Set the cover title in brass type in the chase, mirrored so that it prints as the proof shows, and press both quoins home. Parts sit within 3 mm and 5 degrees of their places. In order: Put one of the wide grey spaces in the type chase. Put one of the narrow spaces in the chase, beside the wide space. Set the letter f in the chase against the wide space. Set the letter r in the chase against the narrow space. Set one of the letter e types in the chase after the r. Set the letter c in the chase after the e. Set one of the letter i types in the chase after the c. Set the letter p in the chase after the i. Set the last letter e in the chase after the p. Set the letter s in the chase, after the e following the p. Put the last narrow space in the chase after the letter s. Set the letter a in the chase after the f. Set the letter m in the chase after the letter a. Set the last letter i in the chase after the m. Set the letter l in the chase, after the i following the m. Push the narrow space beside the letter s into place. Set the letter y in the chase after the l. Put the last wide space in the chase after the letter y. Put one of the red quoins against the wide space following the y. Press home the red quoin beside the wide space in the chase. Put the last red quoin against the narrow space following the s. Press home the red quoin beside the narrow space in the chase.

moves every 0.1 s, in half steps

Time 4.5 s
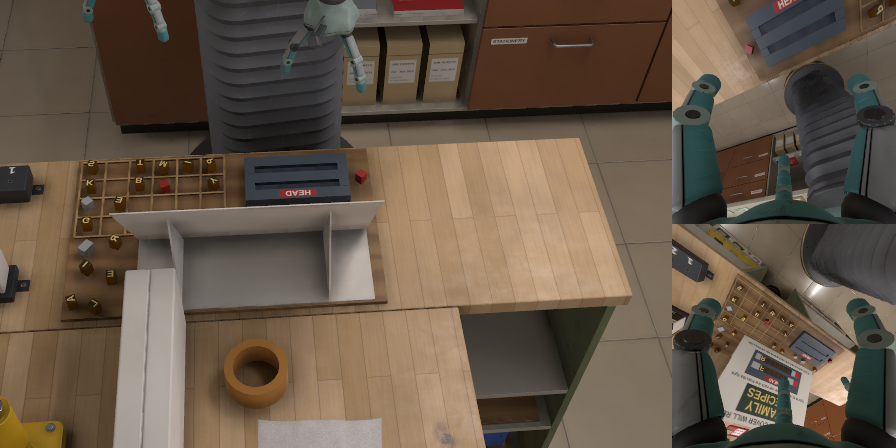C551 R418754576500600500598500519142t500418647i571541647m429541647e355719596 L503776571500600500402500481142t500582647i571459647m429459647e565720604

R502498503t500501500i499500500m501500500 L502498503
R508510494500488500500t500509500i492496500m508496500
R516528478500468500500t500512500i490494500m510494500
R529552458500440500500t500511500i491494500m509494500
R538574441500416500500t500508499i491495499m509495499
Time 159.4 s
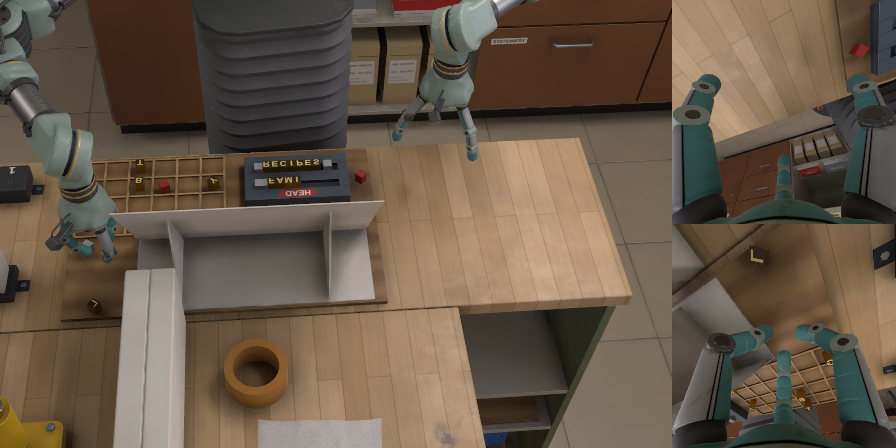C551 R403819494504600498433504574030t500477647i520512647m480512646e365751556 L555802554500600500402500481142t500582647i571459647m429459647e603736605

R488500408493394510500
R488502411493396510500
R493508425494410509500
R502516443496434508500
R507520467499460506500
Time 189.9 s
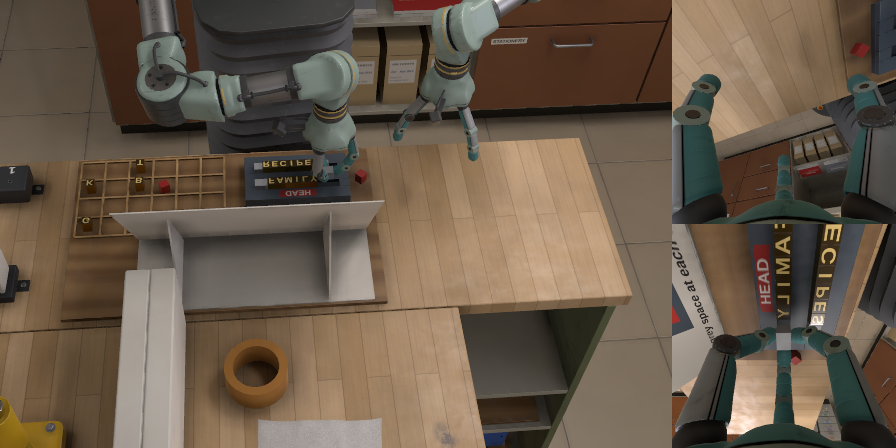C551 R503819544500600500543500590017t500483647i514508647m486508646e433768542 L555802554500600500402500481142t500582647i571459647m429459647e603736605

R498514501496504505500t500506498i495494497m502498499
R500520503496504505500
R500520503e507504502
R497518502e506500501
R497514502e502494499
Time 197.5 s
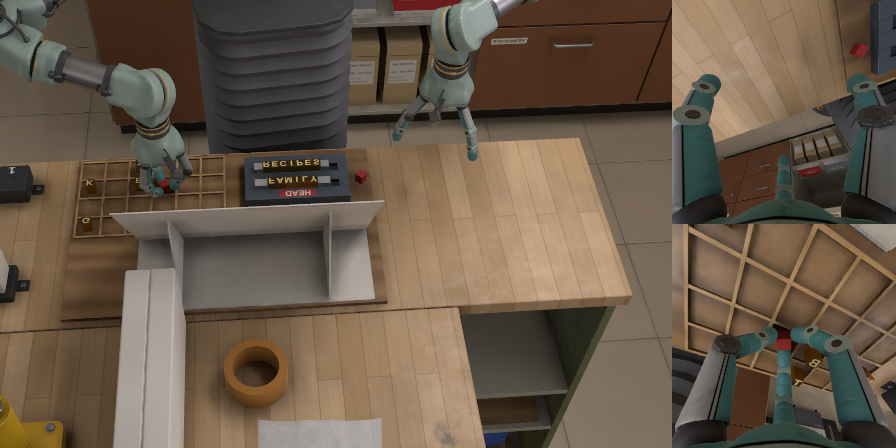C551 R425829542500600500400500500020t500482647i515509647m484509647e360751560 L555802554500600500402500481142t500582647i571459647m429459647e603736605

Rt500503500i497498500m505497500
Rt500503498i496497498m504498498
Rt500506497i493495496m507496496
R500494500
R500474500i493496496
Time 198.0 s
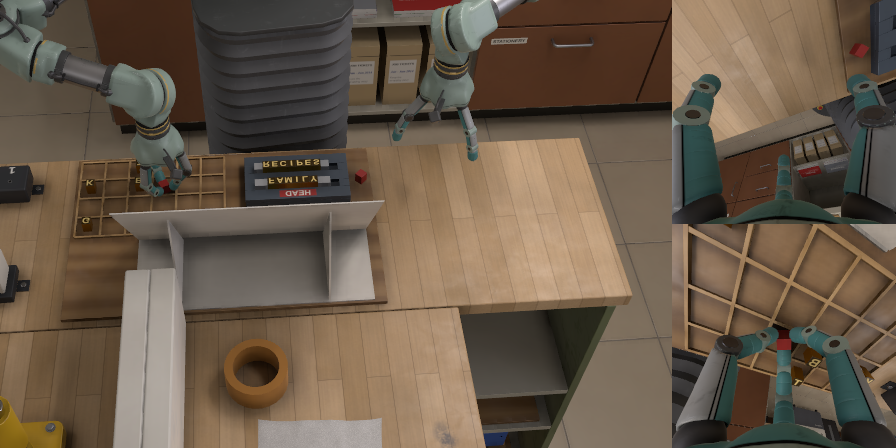C551 R425829542500600501400500500016t500484647i514508647m486508647e360751560 L555802554500600500402500481142t500582647i571459647m429459647e603736605

R504450502499504498500m505497497
R528434504497520500500
R556434505500540500500
R592454506500564500500
R616474505500584500500
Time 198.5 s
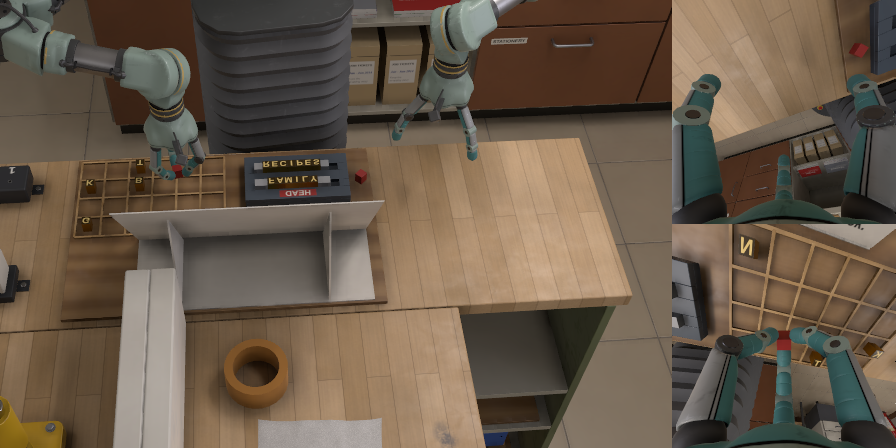C551 R435817542500600500403500524016t500484647i514508647m486508647e364747556 L555802555500600500402500481142t500582647i571459647m429459647e603736605

R633492507500594500500
R638496506500598500500
R639498508500600500500
R639496508499600498500
R637498509499600498500
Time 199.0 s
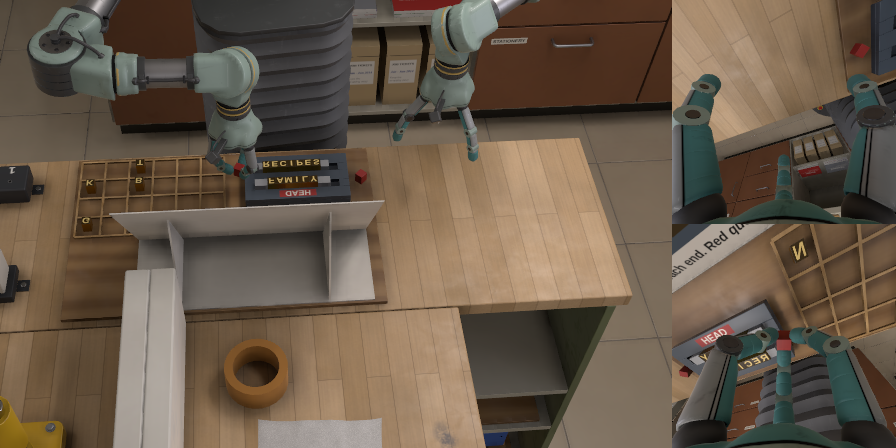C551 R464817543500600500443500582016t500484647i514508647m486508647e391753543 L555802554500600500402500481142t500582647i571459647m429459647e603736605

R637498509499600498500
R637498509500600500500
R636496507500600500500
R635496506499598498500
R628498506499594498500
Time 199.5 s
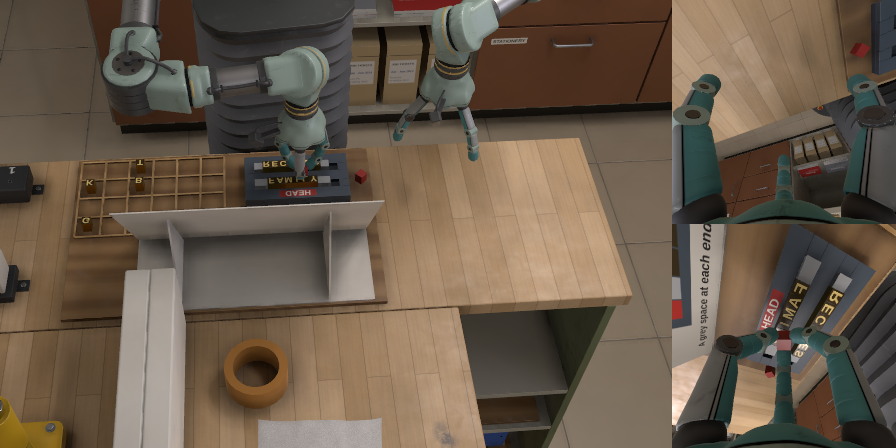C551 R493817544499600500511500599016t500484647i514508647m486508647e420760539 L555802554500600500402500481142t500582647i571459647m429459647e603736606

R605504506499578498500
R575512506499556498500
R541510504499532498500
hold
Ri494495497
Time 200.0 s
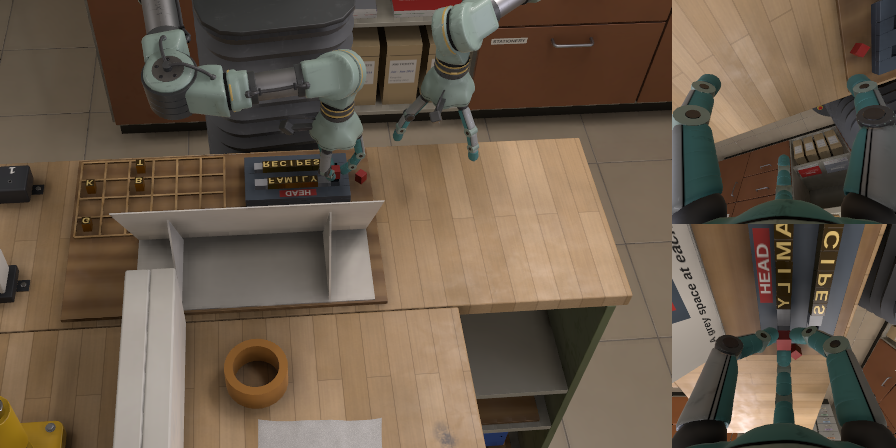C551 R506819544500600500542500591016t500484647i514508647m486508647e436764542 L555802554500600500402500481142t500582647i571459647m429459647e603736605

hold
hold
hold
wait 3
R496496501
hold
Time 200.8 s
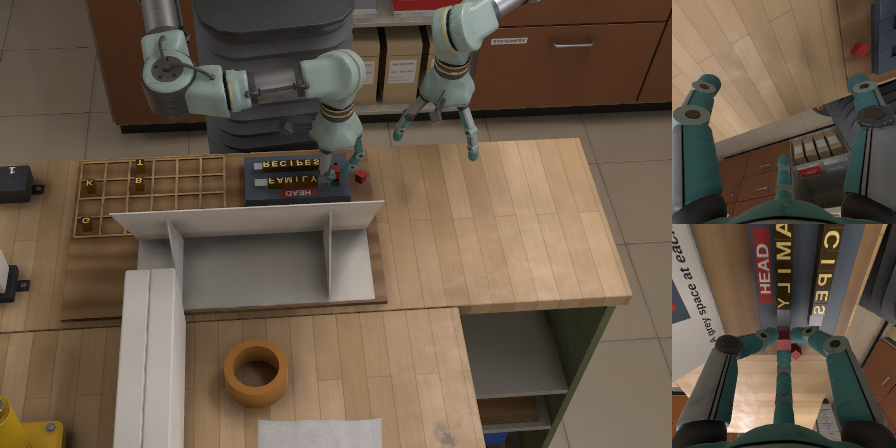C551 R506819544500600500542500591016t500484647i514508647m486508647e436764542 L555802554500600500402500481142t500582647i571459647m429459647e603736605

hold
hold
R498504501
R498508501498496501500
R498514501
R498514501
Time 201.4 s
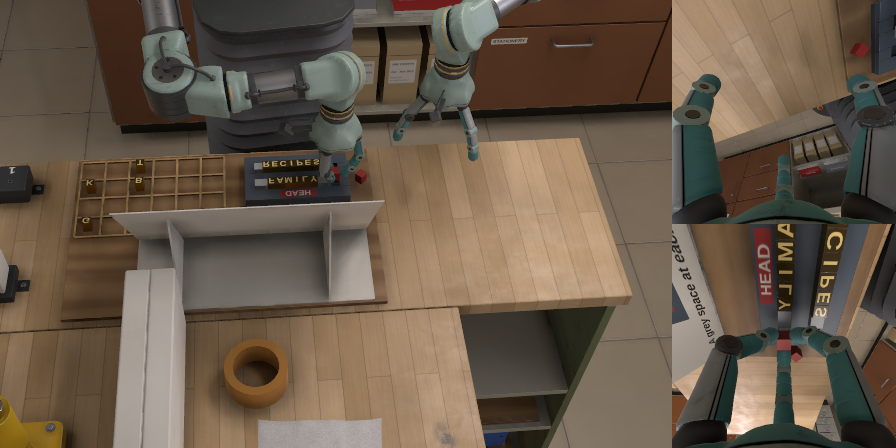C551 R506820544499600499541501591016t500484647i514508647m486508647e436764542 L555802554500600500402500481142t500582647i571459647m429459647e603736605

R498514501
R497514502
R497512502
R497512502
R498512501
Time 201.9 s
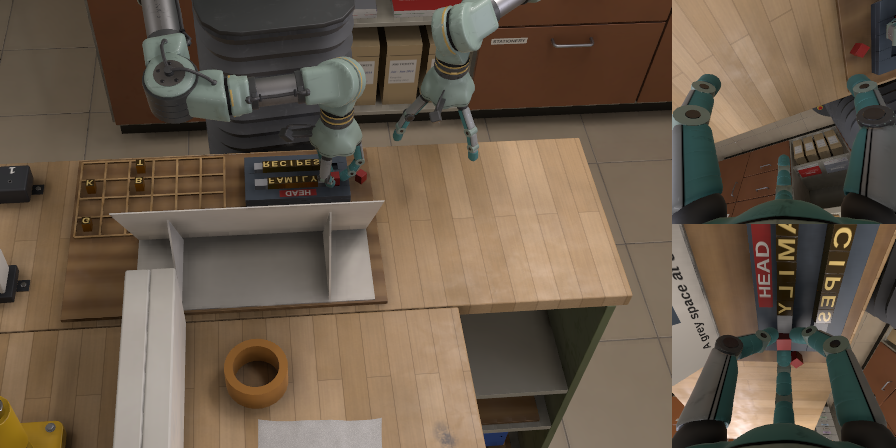C551 R506824544499600499541501591016t500484647i514508647m486508647e436766542 L555802554500600500402500481142t500582647i571459647m429459647e603736605

R498512501
R498508501
hold
hold
hold
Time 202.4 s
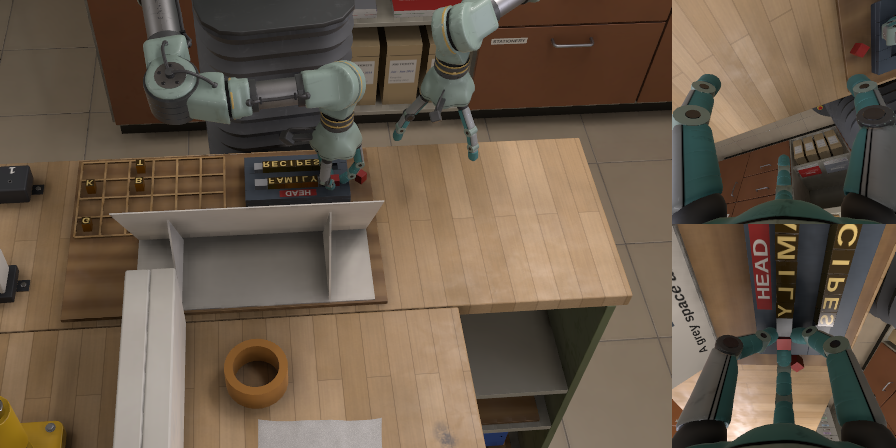C551 R506825544499600499541501591016t500484647i514509647m486508647e436768542 L555802555500600500402500481142t500582647i571459647m429459647e603736605

Rt500504498i496495498m504498498
Rt500501499i499498499m501499499
Rt500499500i501500500m499500500
Rt500498500i502501500m498501500
Rt500497500i503502500m497502500
Rt500496500i504502500m496502500
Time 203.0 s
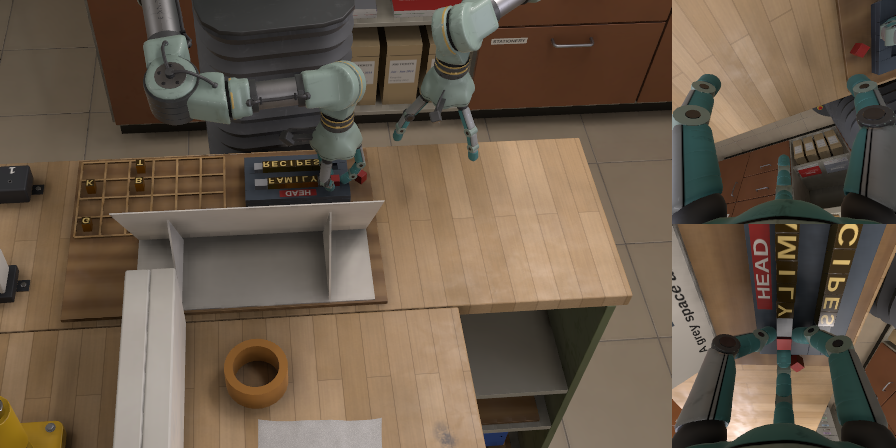C551 R506825544499600499541501591020t500481647i515510647m484509647e436768542 L555802554500600500402500481142t500582647i571459647m429459647e603736605

Rt500495500i506503500m495503500
Rt500495500i506502500
Ri505502500m497502500
hold
Rt500500499i502500500m498501500
Ri500499500m500501500
Rt500504499i496498499m504498499
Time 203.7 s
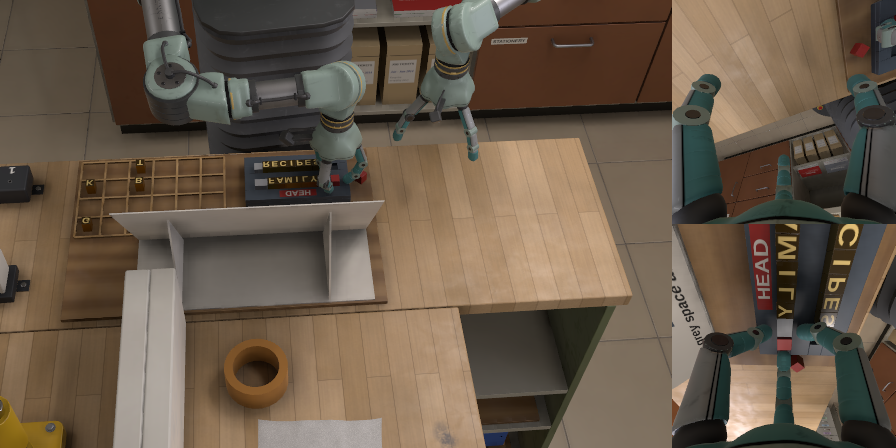C551 R506826544499600499541501591033t500476646i522512646m479512646e436768542 L555802554500600500402500481142t500582647i571459647m429459647e603736605

Rt500507498i491495497m509495497
Rt500511496i487493494m513492494
Rt500498501i502501501m497501501
Rt500494502m493504503
R496486501t500493502i506504503m492505503
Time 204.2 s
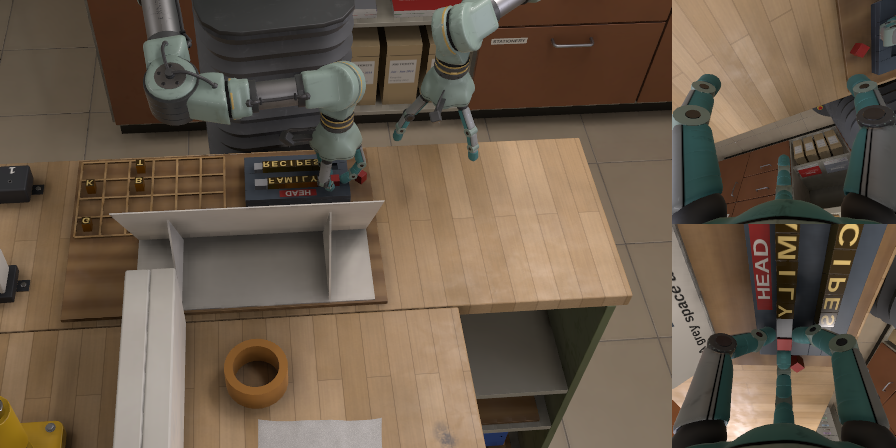C551 R506826544499600499541501591025t500479646i518510645m483510645e436768542 L555802554500600500402500481142t500582647i571459647m429459647e603736605

R494468502t500497501i503502501m497502501
R483462500500502500500i501500500e486486495
R468472501502504499500t500501500
R463488501
R473498501
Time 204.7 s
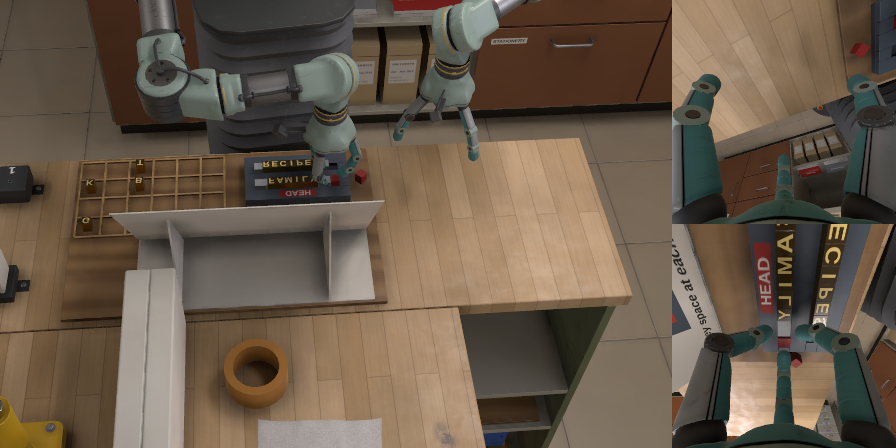C551 R502821544500600500542500591031t500477647i520511646m480512646e432766541 L555802554500600500402500481142t500582647i571459647m429459647e603736605

R486504501
R494512502
R497518502
R498522501
R497524502
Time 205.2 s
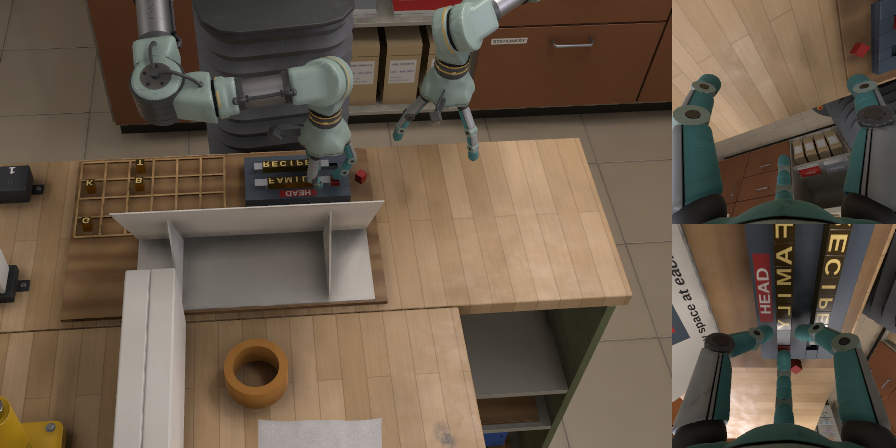C551 R501823544500600500542500591029t500477646i520511646m482510645e430767541 L555802555500600500402500481142t500582647i571459647m429459647e603736605

R496526501500502500500m498501502
R494524502m497502503
Rm496503504
R491522502m494503506
hold
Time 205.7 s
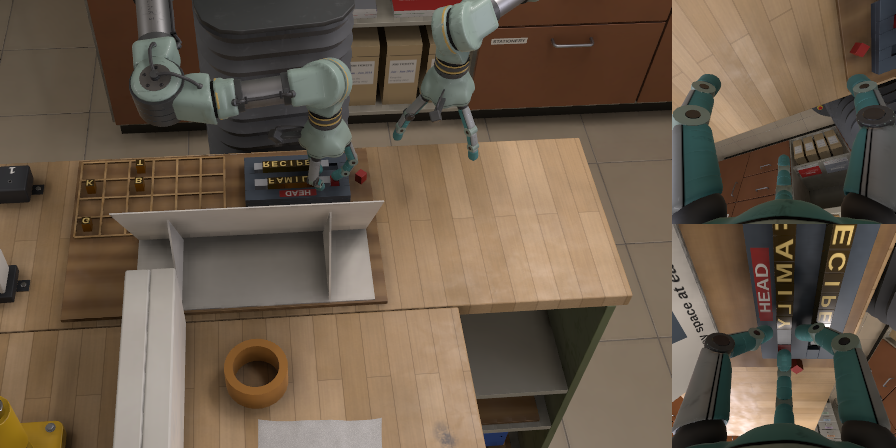C551 R502824544502600499543500591027t500477646i520511646m484510643e430769542 L555802555500600500402500481142t500582647i571459647m429459647e603736605

Rm492504507
hold
R490518503m490505508 L500498500
R490502503m489506508 L516498501
R490484503m488506508 L534498502
R492474503m488506507 L554496505
R497470502500498503500 L566496508
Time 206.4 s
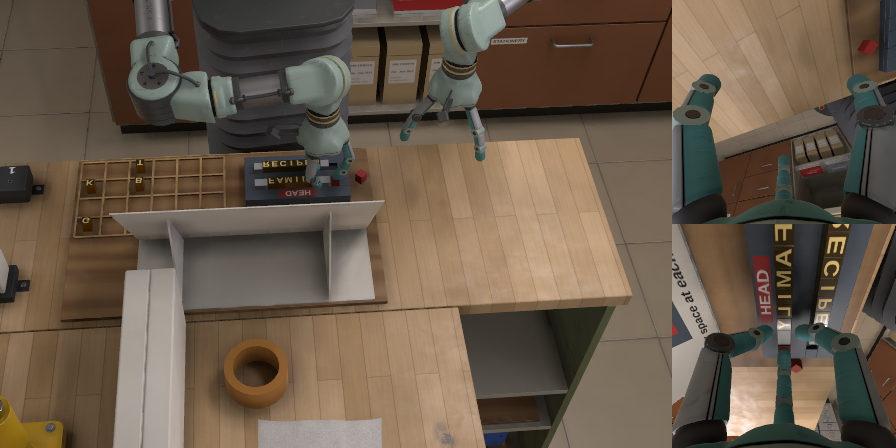C551 R500822544501600500543500590031t500477646i520511646m480512648e430767541 L558802554500600500402500481142t500582647i571459647m429459647e604736608

R504462505500488503500m495502501 L564496509
R506458505498472501500m505497496 L553496507
R513470508500446500500m507496495 L532496506
R519486508500420500500m506497496
R523500510500402500500
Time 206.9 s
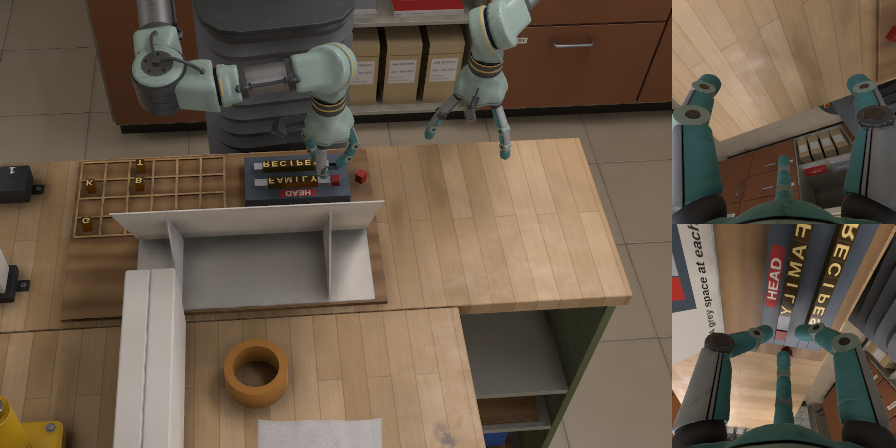C551 R503816544500600500518500598031t500477646i520511646m479512647e432760540 L570802556500600500402500481142t500582647i571459647m429459647e608737615

R526502511500396500500
R527504512500394500500
R528504514500392500500e532484506
R527504512500392500500
R527504512500392500500
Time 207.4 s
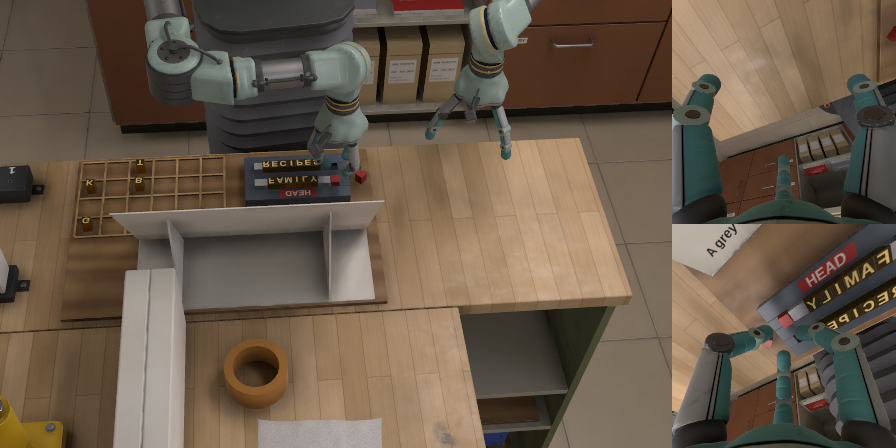C551 R509817547500600500444500583031t500477646i520511646m480512647e439755541 L570802556500600500402500481142t500582647i571459647m429459647e608736615

R526506511500392500500
R526506511499392498500
R527504512499392498500
R527504512500394500500
R527504512500396500500
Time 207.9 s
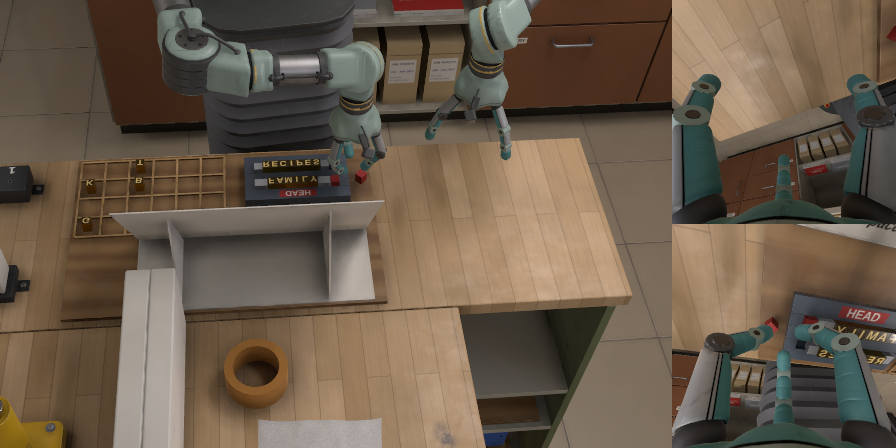C551 R515819549500600500402500519031t500477646i520511646m480512646e445750543 L570802556500600500402500481142t500582647i571459647m429459647e608736615

R526506511500400500500
R520514510502420499500
R512522506500442500500
R505520504
R500510503499486498500
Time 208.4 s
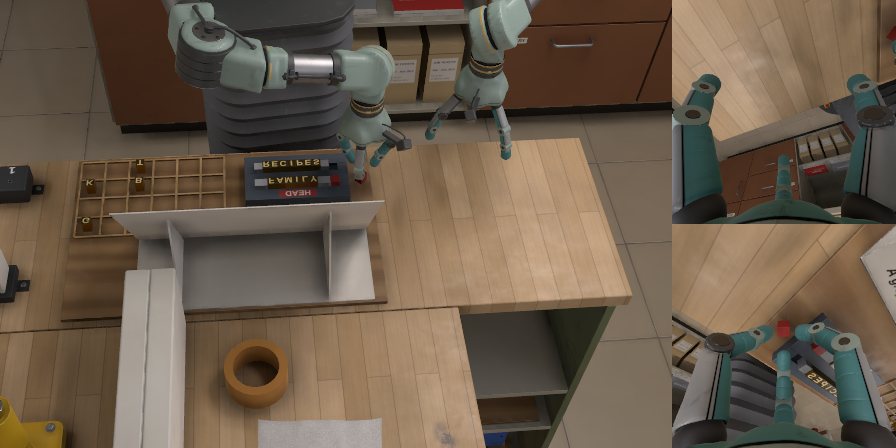C551 R519822550499600500406499466031t500477646i520511646m480512646e451749545 L570802556500600500402500481142t500582647i571459647m429459647e608736615

hold
hold
hold
R497508502500502500500t500501499i498499499m502499499
R497520502500504500500t500506498i492496497m508496497
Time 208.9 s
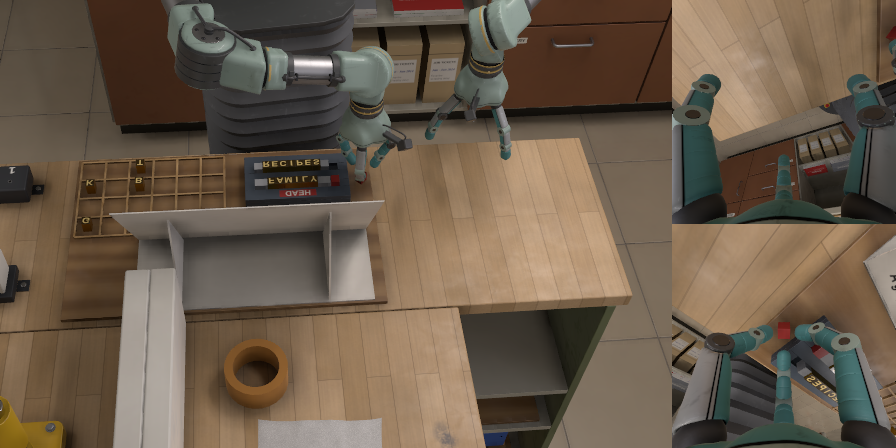C551 R519823550500600500407500464030t500477646i520511646m480511646e450749545 L570802556500600500402500481142t500582647i571459647m429459647e608736615

R497530502500506500500t500502499i498499499m502499499e504534502
R497532502t500506498i492496497m508496497
R497524502t500498502i502501502m498501502
Rt500501500i498499500m503498500
Rt500497502i504502503m496502503
